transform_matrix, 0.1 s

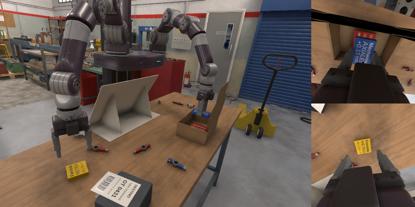R 272 -567 106, 0 1 -100, -37 -93 0, 81. L 487 24 121, 1 0 -100, 5 -100 1, 54. Base. Camera 740 -794 463, -52 77 -36, 81 58 7
right matrix: 0.928 -0.373 -0.003 0.272 -0.373 -0.928 0.005 -0.567 -0.005 -0.004 -1.000 0.106; gripper: 0.081
left matrix: 0.999 0.047 0.007 0.487 0.047 -0.999 -0.005 0.024 0.007 0.005 -1.000 0.121; gripper: 0.054
base: 0.000 0.000 0.000

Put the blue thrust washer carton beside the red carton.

right matrix: 0.928 -0.374 -0.003 0.271 -0.374 -0.928 0.006 -0.566 -0.005 -0.004 -1.000 0.075
left matrix: 0.999 0.047 0.007 0.486 0.047 -0.999 -0.005 0.024 0.007 0.006 -1.000 0.092; gripper: 0.044
